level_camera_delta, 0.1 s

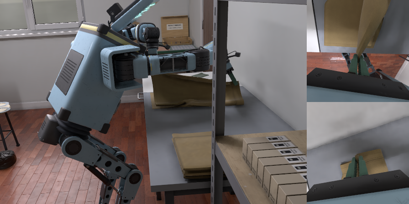R 427 478 1591, 46 87 -20, -12 -16 -98, 8. L -19 400 1635, 0 97 -26, -3 -26 -97, 5. Base. Camera 570, -2 34 94, 100 5 0

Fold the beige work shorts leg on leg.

R497503503497499500499 L496505510494497501502 B500500500
